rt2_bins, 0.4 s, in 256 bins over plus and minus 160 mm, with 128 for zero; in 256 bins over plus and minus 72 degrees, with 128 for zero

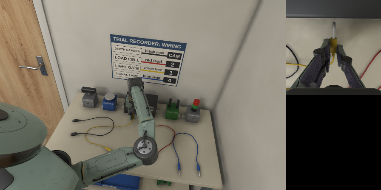R 747 4 52, 0 0 -100, 43 -90 0, 12. Base. Camera 77 -431 933, 65 37 -66, 54 -84 7

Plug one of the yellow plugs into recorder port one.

0 135 131 128 128 128 128 255 128 128 128
